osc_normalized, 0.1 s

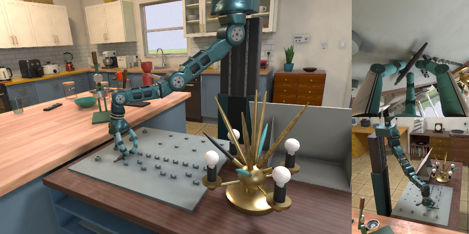R 533 -315 34, 18 48 -86, 0 87 48, 26, tips 0 -21 152, 19 11 152, -18 10 153. Base. Camera 1201 335 481, -82 -48 -31, -49 87 -6

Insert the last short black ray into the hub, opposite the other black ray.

[0.000, 0.000, 0.000, 0.000, 0.000, 0.000, 0.69, 0.000, 0.019, 0.000, -0.008, -0.006, 0.006, 0.018, -0.006, 0.002, 0.000, 0.000, 0.000]
